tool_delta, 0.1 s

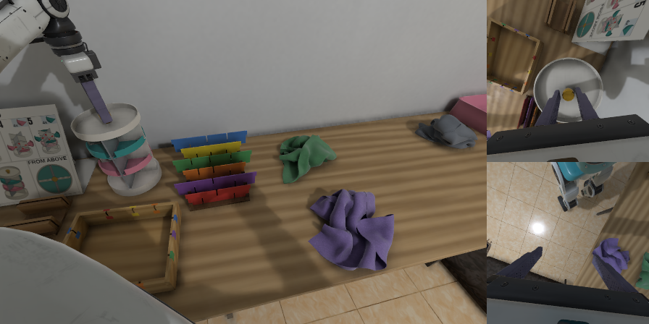R 368 240 -2, 0 100 0, -45 0 89, 128. L -398 313 524, 0 100 0, -65 0 76, 39. Base. Camera 584, 0 69 72, 100 0 0

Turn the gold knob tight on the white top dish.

R500500500 L500500500500500447500 B500500500
